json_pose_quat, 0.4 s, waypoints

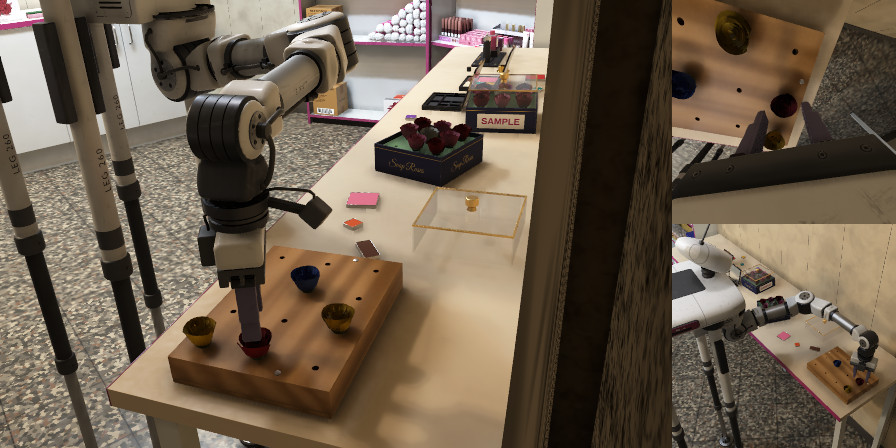R 664 -444 98, 0 0 -100, 53 -85 0, 48. Base. Camera 1050 -928 510, -43 78 -44, 89 46 -6
{"arm": {"position": [0.664, -0.444, 0.098], "rotation": [0.002, 0.961, 0.278, -0.003], "gripper": 0.048}, "base": [0.000, 0.000, 0.000]}

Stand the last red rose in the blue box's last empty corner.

{"arm": {"position": [0.664, -0.443, 0.069]}}
